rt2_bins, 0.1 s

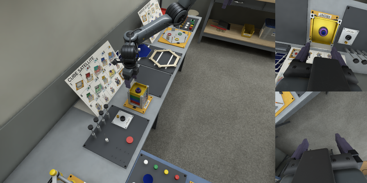R 170 -441 278, 0 0 -100, 0 -100 0, 94. L 153 735 171, -3 -2 -100, -34 94 -1, 73. Base. Camera -345 1177 862, 46 -46 -76, -70 -71 0

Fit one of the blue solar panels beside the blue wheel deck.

0 128 128 128 128 128 128 0 128 128 121 128 128 128 83 128 128 128
